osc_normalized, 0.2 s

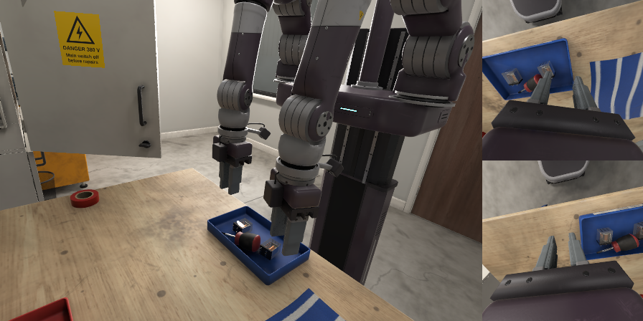R 404 -63 68, 0 0 -100, 0 100 0, 26. L 444 157 68, 1 -2 -100, 38 93 -1, 43. Camera 771 402 370, -61 -71 -36, -77 63 7

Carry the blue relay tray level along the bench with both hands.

[0.075, 0.123, -0.028, 0.000, 0.000, 0.000, 0.45, -0.006, 0.039, 0.002, 0.008, 0.014, 0.222, 0.08]
